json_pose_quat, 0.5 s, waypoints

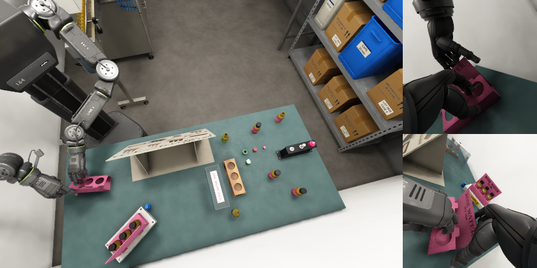R 509 -280 103, 4 -4 -100, 100 7 3, 61, tips 13 -10 103, 13 89 104, 5 37 62, -8 34 56, -18 33 50. L 493 -229 50, 26 -33 -91, -56 71 -42, 30, tips 13 -18 104, 20 -60 105, 5 -61 105, -8 -34 56, -18 -33 50. Base. Camera 1002 -28 853, -22 30 -93, 82 57 -1
{"right": {"position": [0.509, -0.280, 0.103], "rotation": [0.028, 0.682, 0.730, -0.003], "gripper": 0.061, "thumb": [0.013, -0.010, 0.103], "index": [0.013, 0.089, 0.104], "middle": [0.005, 0.037, 0.062], "ring": [-0.008, 0.034, 0.056], "little": [-0.018, 0.033, 0.050]}, "left": {"position": [0.493, -0.229, 0.050], "rotation": [0.072, -0.321, 0.922, -0.202], "gripper": 0.030, "thumb": [0.013, -0.018, 0.104], "index": [0.020, -0.060, 0.105], "middle": [0.005, -0.061, 0.105], "ring": [-0.008, -0.034, 0.056], "little": [-0.018, -0.033, 0.050]}, "base": [0.000, 0.000, 0.000]}

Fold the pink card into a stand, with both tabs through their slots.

{"right": {"position": [0.514, -0.288, 0.099], "rotation": [0.026, 0.683, 0.730, -0.004], "thumb": [0.012, -0.010, 0.103], "index": [0.012, 0.089, 0.104], "middle": [0.005, 0.036, 0.065]}, "left": {"position": [0.497, -0.234, 0.039], "rotation": [0.072, -0.321, 0.923, -0.202], "gripper": 0.017, "thumb": [0.014, -0.032, 0.101], "index": [0.019, -0.053, 0.104], "middle": [0.005, -0.052, 0.103], "ring": [-0.008, -0.034, 0.055], "little": [-0.017, -0.033, 0.049]}}
